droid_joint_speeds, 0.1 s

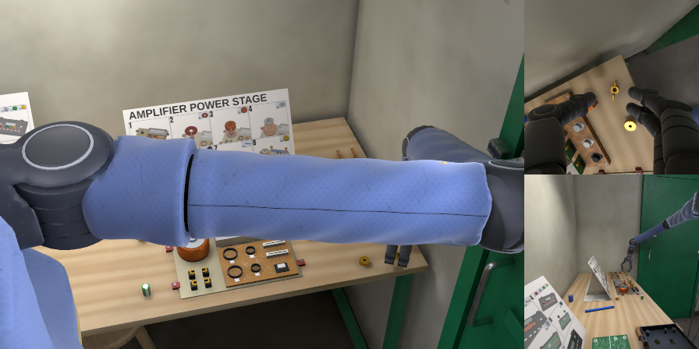R joints 93 111 -121 98 -50 -9 -73, 336 -913 53, 19 -11 -98, -83 52 -22, 52, tips 0 -38 176, 15 37 178, -15 37 178. Torso joints 830. Base. Camera -593 -312 1180, 73 -21 -65, -28 -96 -1

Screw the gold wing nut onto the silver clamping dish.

[0.01, -0.04, -0.05, -0.07, 0.04, -0.01, 0.15, 0.77, 0.000, 0.070, 0.000, 0.000, -0.080, 0.000, 0.000, -0.080, 0.000, 0.000, 0.000, 0.000, 0.00]
